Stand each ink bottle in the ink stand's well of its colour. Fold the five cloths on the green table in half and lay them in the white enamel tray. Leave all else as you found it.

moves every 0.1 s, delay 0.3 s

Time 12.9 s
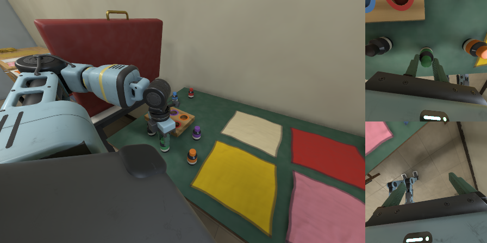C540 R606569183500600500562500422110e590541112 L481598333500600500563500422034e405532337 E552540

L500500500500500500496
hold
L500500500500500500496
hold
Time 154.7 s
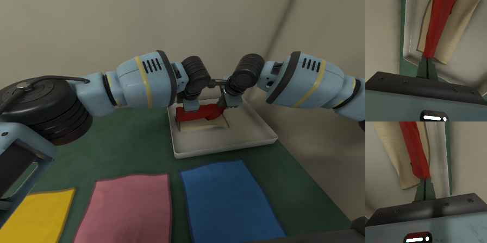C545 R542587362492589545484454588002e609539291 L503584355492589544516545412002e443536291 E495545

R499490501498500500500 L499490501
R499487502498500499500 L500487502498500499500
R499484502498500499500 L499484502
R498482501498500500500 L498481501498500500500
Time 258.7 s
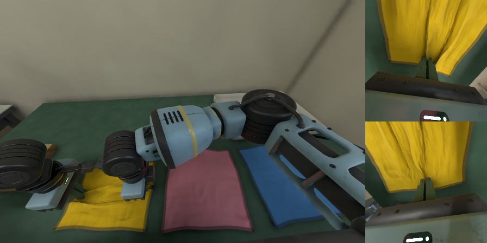C545 R470612282500600500489500599002e545547301 L422610276500600501511501401003e360546231 E495545

R501497499 L499497500
R501493499 L499493499
R501489500 L499489499
R501486500 L499486500
R500485500 L500485501
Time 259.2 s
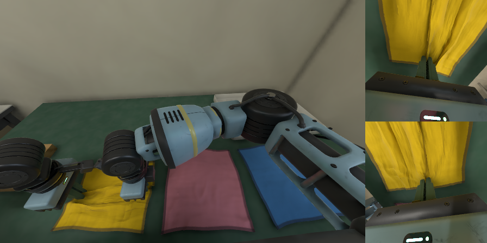C545 R470611281500600500489500599002e545547301 L422609276500600500511500401003e360545231 E495545

R500485500 L500485501
R501484500 L500484501
R501483501500500500500e501487500 L500483500
R501482501 L500482501
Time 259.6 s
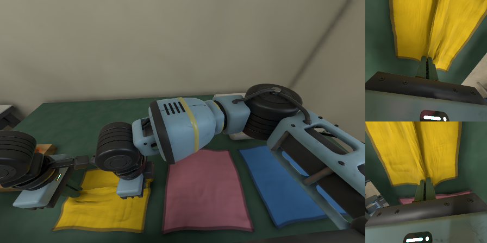C545 R470604281500600500489500599002e545544301 L422603276500600500511500401003e360544230 E495545

R501481501 L501480501
R502480501 L501480501
R502479502 L501479502e501490504
R502479502 L502479503
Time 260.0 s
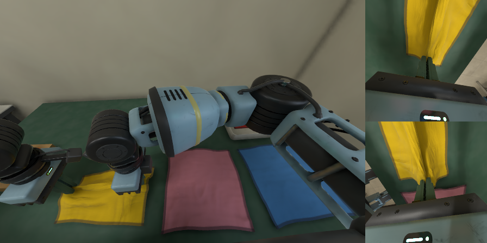C545 R471597282500600500489500599002e546539301 L422595276500600500511500401003e360542230 E495545

R503479503 L502479503
R506481506501500500500 L506481506
R510483510502500500500 L510483510502499501500
R515486514503499500500 L515485514503499501500
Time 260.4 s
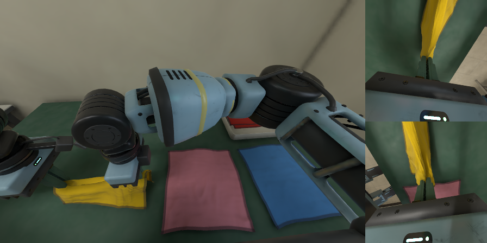C545 R471587283500600500489500599002e547534301 L423585277500600501511501401003e361538232 E495545

R519488519505499500500 L519487518504499500500
R523490523506499501500e525489501 L522490522505499500500
R526491525506499501500 L525492524506499501500e516490529
R527492527506499500500 L527491524507499501500e519487529
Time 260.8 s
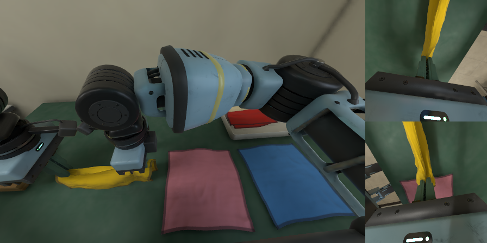C545 R475581287500600503488497599002e552530301 L427579281499600503512503401003e363534238 E495545

R526492527506499500500 L527490525507499501500e520488528
R526492526506500500500 L526492525506499501500e522491528
R526491527506500501500 L526492525506499500500e522491525
R526492527506499501500 L526493525506499500500
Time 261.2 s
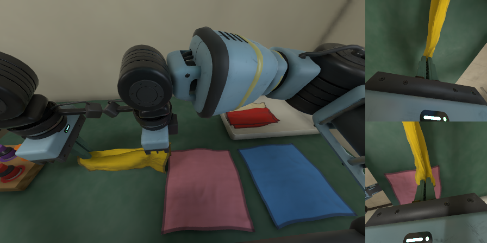C545 R487576299498599512487488598002e564526302 L439574292498599512513513402003e370530251 E495545

R525494527506499500500 L525493526506499501500
R523495529506499500500 L523494527506499501500
R522496531505499501500 L522496528506499501500
R521497531505498501500 L521498529505498501500
